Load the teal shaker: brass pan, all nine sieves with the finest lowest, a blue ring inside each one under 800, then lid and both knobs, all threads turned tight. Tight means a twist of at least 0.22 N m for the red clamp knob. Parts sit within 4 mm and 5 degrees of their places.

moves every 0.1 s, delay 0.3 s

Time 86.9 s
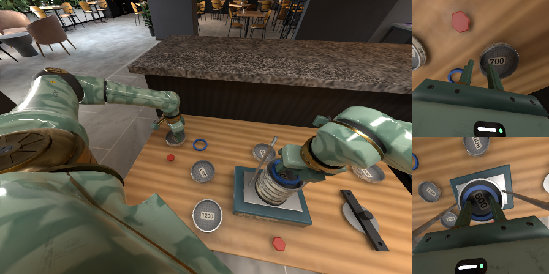C548 R559593298504597525599500484040e607524235 L465633363500600500448500586030e409545331

R500506500 L501512499
L500504500
L499500500500500500500
hold
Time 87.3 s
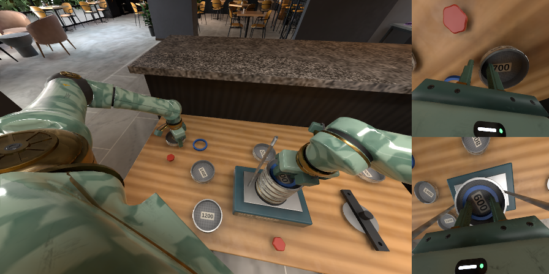C548 R559597298504597526599500484039e608526235 L465641363500600500448500586030e412548333

R499501499500500500497 L500499500500500500470
hold
hold
L500499499
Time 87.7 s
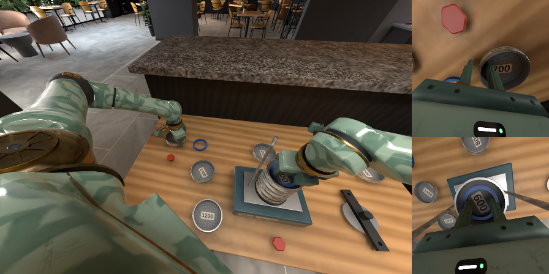C548 R559597298505597525599499484036e607526235 L465641363500600500448500586019e412548333

R500497500500500500494 L500497499
R500486500 L501483499
R500473499 L503469496
R503469493500504501500 L512463485500501500500
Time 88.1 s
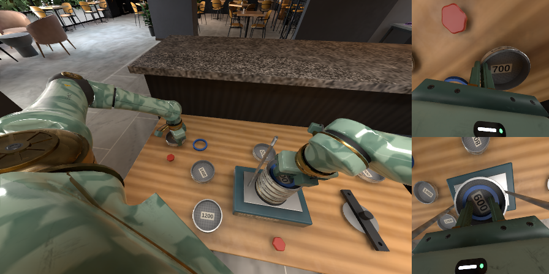C548 R559597298504597525599500484030e607526235 L465641363500600500448500586004e412547332

R506473487499509501500 L522466473500502500500
R509484481497514501500 L530471465500503501500
R511492478497518502500 L534475462500503500500e513493509
R511497476497519502500 L533477460499503500500
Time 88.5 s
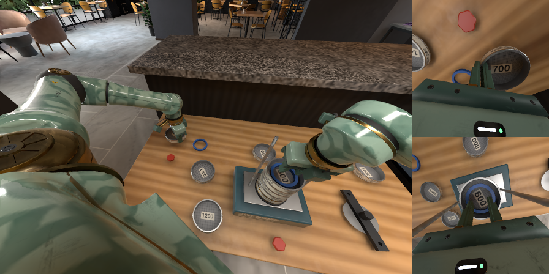C548 R560585295506597524597500476030e608520232 L472626355500600500450500586004e409544331

R512497475496519502500 L533476459499503500500
R512497474496519502500 L532476458500503500500
R512497474496519501500 L531476459500503500500
R514499473496519501500 L530475458500503500500
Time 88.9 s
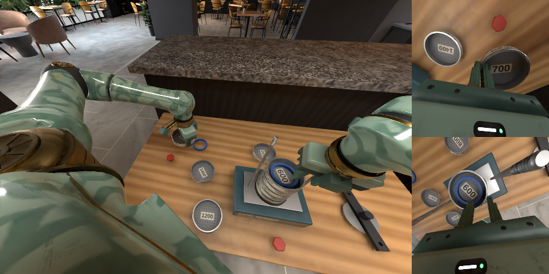C548 R565583285508598518587501451030e612518226 L485617339500600500453500588004e415542335

R516500472497519502500 L528475458499503500500
R519504468497519502500 L527474457499503500500
R524507464497519502500 L526473457499503500500
R530512462497519503500 L525473457500503500500
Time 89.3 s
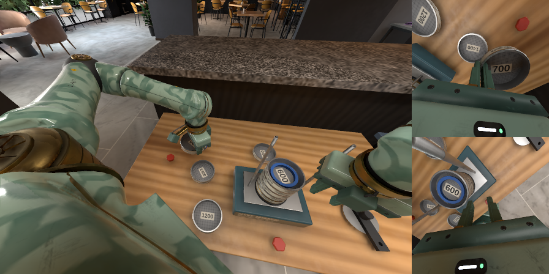C548 R570583275510599512573501431030e616518217 L496608325500600500457500590004e427538340

R534515462498519503500e512511451 L525474457500503500500
R538518464498519503500 L525473456500503500500
R540519467498519503500 L525473456499503500500
R541521469498519503500 L525474456499503500500
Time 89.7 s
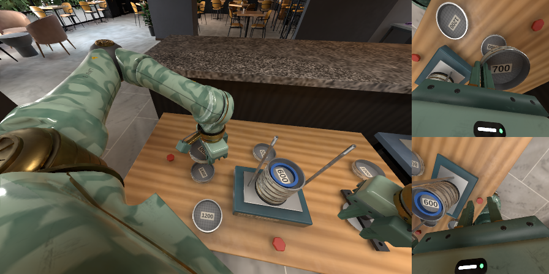C548 R584589258508600505548501412030e621523200 L508596305500600501461499592004e446531344

R540521470499518503500 L527476457
R540521470499518503500 L531480458
R539521471499518503500 L535484458
R533518475499516502500 L539490461
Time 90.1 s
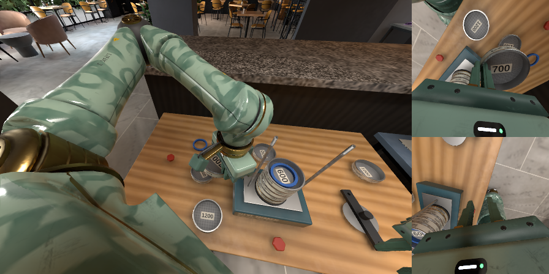C548 R601597246503600502523501403030e623530179 L519586287500600500463499593004e468519341

R525513482499512501500 L542496464
R514506490499507500500 L546500469e547502472
L548503477e540511476
L547503495499505499500e528516484
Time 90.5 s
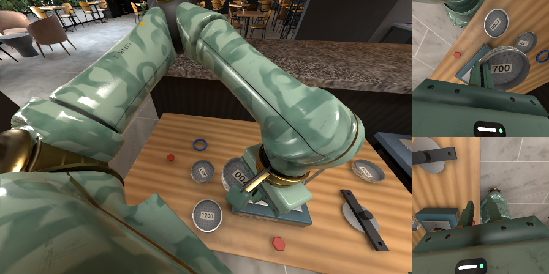C548 R614604237500600500502500400030e620535166 L535583272499600501464499593004e491512330

L543502512499510499500
L534501528500513499500
L525500536500514499500
L518499537500513499500
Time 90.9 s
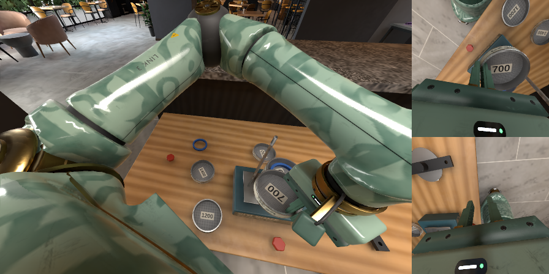C548 R614604236500600500502500400030e620535165 L554584272499600500472500596004e503517323

L513499531501510499500
L507499519501506499500
hold
hold
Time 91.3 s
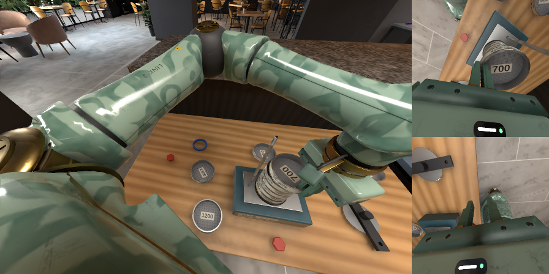C548 R614604236500600500502500400030e620535165 L560584285500600500489500599004e501523326

hold
hold
L500506500
L500513500501500499500
L499514500
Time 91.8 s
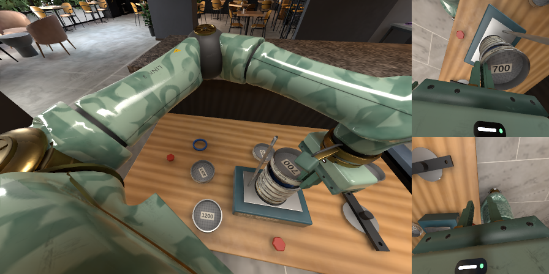C548 R614604236500600500502500400030e620535165 L561584286500600500490500599004e501524327

L499510500
L499508500
L500508500
L500505500
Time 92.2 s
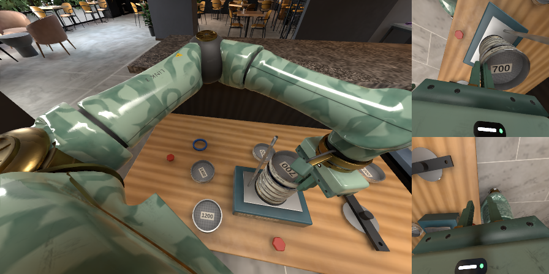C548 R614604236500600500502500400030e620535165 L561588286501600501490499599004e501527327

hold
L499501500
hold
L499501500500500500514
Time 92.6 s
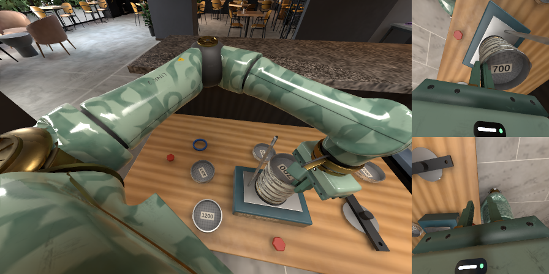C548 R614604236500600500502500400030e620535165 L561591286501600501490499599004e501528327

hold
hold
hold
L500497500
L500486500
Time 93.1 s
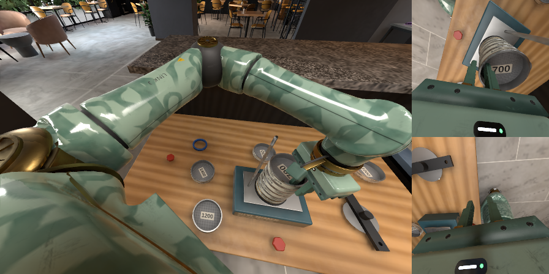C548 R614604236500600500502500400030e620535165 L561591286501600501490499599018e501528327

L498475499500501500506
L488475494500505501500
L476482489500510502500e490489505
L465493486500514503500e488496508
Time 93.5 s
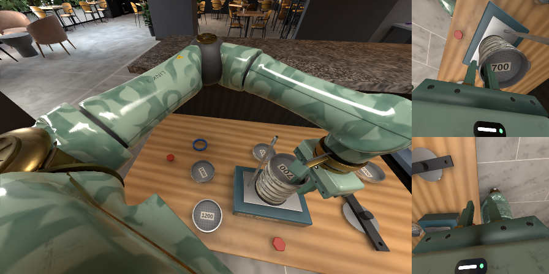C548 R614604236500600500502500400030e620535165 L560586286501600501490499599024e501525327

L458502486500517503500e486500510
L453509491500518503500e482507514
L450512498501519503500
L448515506501518504500
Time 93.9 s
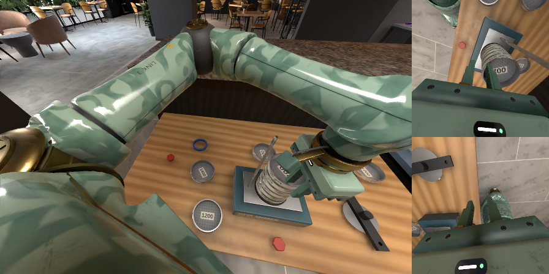C548 R614604236500600500502500400030e620535165 L545583280498600501512499599024e496522330

L449517513501518504500
L453519521501518504500
L458519527502519504500
L465519535502519503500e455524515
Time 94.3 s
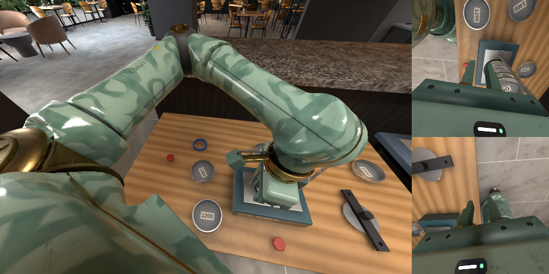C548 R614604236500600500502500400030e620535165 L525589284495600503537499593024e485526337

L472518541502519503500e451526513
L477518548503518503500e450525509
L481517551503518503500
L483517552503518503500
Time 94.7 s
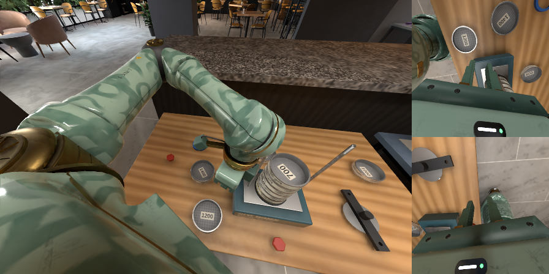C548 R614604236500600500502500400030e620535165 L512597299492599507560499580024e466536344

L484517551503518503500
L484518551504519502500
L484520551504519502500
L484522551504519502500
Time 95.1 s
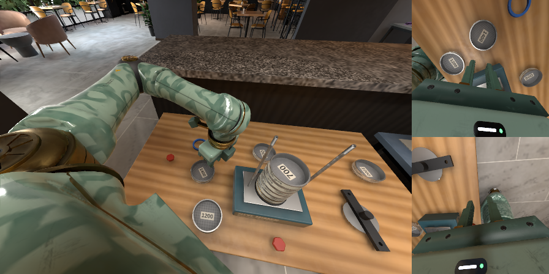C548 R614604236500600500502500400030e620535165 L505603319491599512579500562024e447544344

L485523550504519501500
L485525549504519501500
L486526547504518501500
L486528547504519501500
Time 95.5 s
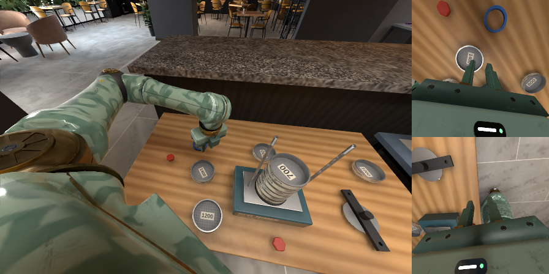C548 R614604236500600500502500400030e620535165 L499611337492598517591500541024e433551341

L487528545504519500500
L489524537504516500500
L491518528503511500500
L495510515502506500500
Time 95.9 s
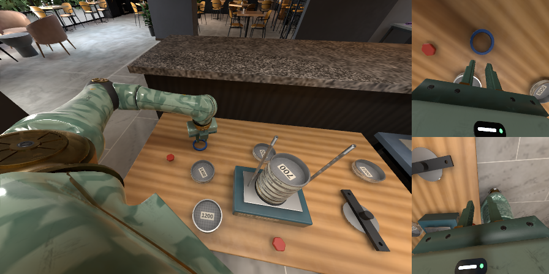C548 R614604236500600500502500400030e620535165 L493624358497597523599500513024e425555338

L498504506
hold
hold
hold
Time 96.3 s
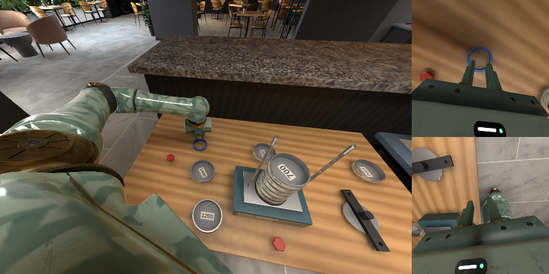C548 R614604236500600500502500400030e620535165 L492628364499597526600500505024e423556337

hold
hold
L500500499
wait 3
L501507500
L501515501
L500519501
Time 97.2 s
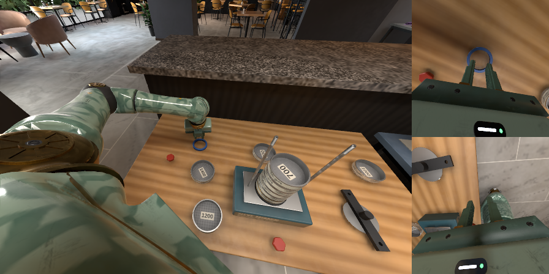C548 R614604236500600500502500400030e620535165 L492628364499597526600500506024e423557337

L499518500
L500518500
L501518500
L500518501
